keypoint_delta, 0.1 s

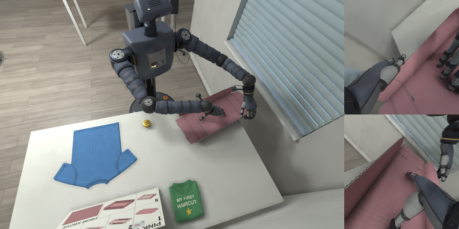R 307 896 556, 0 100 -1, 89 1 45, 96, tips 19 -33 112, 25 135 106, 8 143 112, -16 136 106, -37 122 88. L 509 857 564, 0 100 0, -29 0 96, 0, tips 65 -96 79, 23 -85 107, 5 -84 111, -12 -103 122, -32 -102 103. Base. Camera 1677, 4 85 53, 100 -5 0

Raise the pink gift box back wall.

R500516499493497498493503498t501500500i500500500m498496503r500500500l500500501 L497500506500500499500500499t499500500i500505498m500500500r500500500l500501500 B500500500
